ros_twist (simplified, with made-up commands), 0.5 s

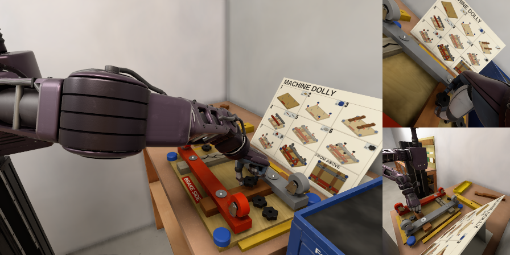R 574 -253 69, -1 0 -100, 100 1 -1, 20, tips 13 16 104, 12 59 105, 5 38 53, -9 36 47, -18 35 43. Base. Camera 286 -645 435, 30 86 -41, 93 -36 -7

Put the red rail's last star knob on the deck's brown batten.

twist: {linear: {x: 0.001, y: 0.001, z: -0.012}, angular: {x: 0.00, y: 0.00, z: 0.00}}
gripper: {position: 0.005}
thumb: {thumb_x: 0.000, thumb_y: 0.000, thumb_z: 0.000}
index: {index_x: 0.000, index_y: 0.000, index_z: 0.000}
middle: {middle_x: 0.000, middle_y: 0.000, middle_z: 0.000}
ring: {ring_x: 0.000, ring_y: 0.000, ring_z: 0.000}
little: {little_x: 0.000, little_y: 0.000, little_z: 0.000}
cmd_vel: {linear: {x: 0.000, y: 0.000}, angular: {z: 0.000}}
